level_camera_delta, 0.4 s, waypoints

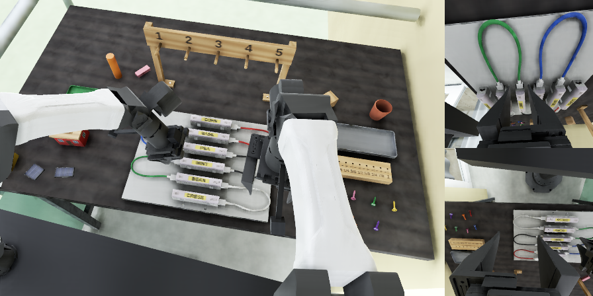R 116 583 187, 4 100 2, -97 3 23, 75. L -130 739 346, 41 91 -7, 14 1 99, 35. Camera 781, 3 89 45, 100 -3 0

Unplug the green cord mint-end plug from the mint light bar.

L503503502501500499500
